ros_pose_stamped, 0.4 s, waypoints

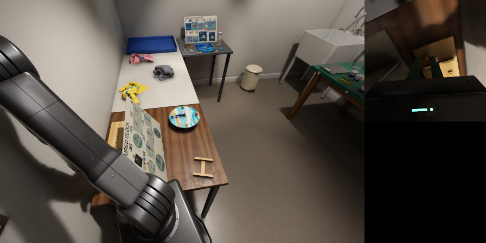R 345 136 42, 0 0 -100, 50 87 0, 23. Base. Camera -96 -32 775, 62 -28 -73, -41 -91 0
pose: {position: {x: 0.3454, y: 0.1364, z: 0.0415}, orientation: {x: -0.259, y: -0.966, z: 0.001, w: 0.002}}
gripper: {position: 0.0230}
base: {forward: 0.0000, left: 0.0000, turn_left: 0.000}

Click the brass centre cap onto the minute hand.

pose: {position: {x: 0.3449, y: 0.1362, z: 0.0253}, orientation: {x: -0.259, y: -0.966, z: 0.000, w: 0.002}}
base: {forward: -0.0001, left: -0.0001, turn_left: 0.000}
